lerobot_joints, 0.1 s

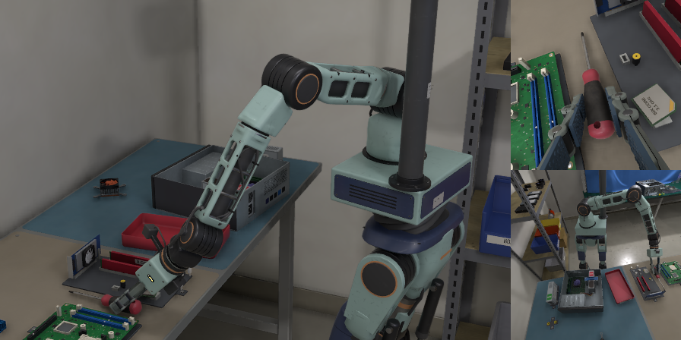R joints -82 69 -7 81 -73 36 -47, 350 575 26, 69 12 -71, 17 -99 -1, 30. Torso joints 436. Base. Camera -775 1574 945, 56 -73 -38, -79 -61 0
{"j1.pos": -81.6, "j2.pos": 69.0, "j3.pos": -7.3, "j4.pos": 80.8, "j5.pos": -72.5, "j6.pos": 36.3, "j7.pos": -46.6, "grip.pos": 22, "t1.pos": 436.4, "forward.pos": 0.0, "left.pos": 0.0, "turn_left.pos": 0.0}

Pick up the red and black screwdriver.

{"j1.pos": -79.0, "j2.pos": 65.3, "j3.pos": -4.5, "j4.pos": 81.8, "j5.pos": -69.4, "j6.pos": 37.2, "j7.pos": -51.7, "grip.pos": 1, "t1.pos": 436.5, "forward.pos": -0.1, "left.pos": 0.0, "turn_left.pos": 0.0}
